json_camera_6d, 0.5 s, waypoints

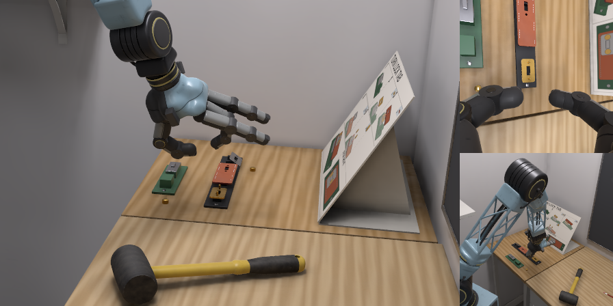R -48 -8 1484, 37 69 61, 93 -24 -29, 30, tips 0 -28 158, 30 124 157, 0 26 160, -30 124 157. Camera 604, 4 -94 -33
{"arm": {"position": [-0.048, -0.008, 1.484], "rotation": [0.050, -0.677, 0.735, 0.926, -0.244, -0.289], "gripper": 0.030, "thumb": [0.000, -0.028, 0.158], "index": [0.030, 0.124, 0.157], "middle": [0.000, 0.026, 0.160], "ring": [-0.030, 0.124, 0.157]}}

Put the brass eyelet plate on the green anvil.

{"arm": {"position": [-0.022, 0.043, 1.533], "rotation": [0.114, -0.423, 0.899, 0.989, -0.040, -0.145], "gripper": 0.030, "thumb": [0.000, -0.028, 0.158], "index": [0.030, 0.124, 0.157], "middle": [0.000, 0.025, 0.160], "ring": [-0.030, 0.124, 0.157]}}
